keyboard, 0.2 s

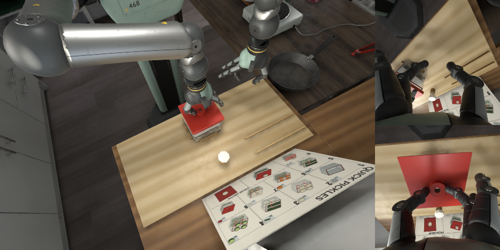R -15 615 364, 3 100 2, 89 -4 45, 30, tips 0 -25 144, 23 80 145, 0 23 146, -23 79 145. L 170 594 472, -1 100 1, 94 1 -33, 38, tips 0 29 145, 23 -101 131, 0 -27 147, -23 -103 129. Base. Camera 761, -9 90 44, 99 10 0

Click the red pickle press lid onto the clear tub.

R> x15
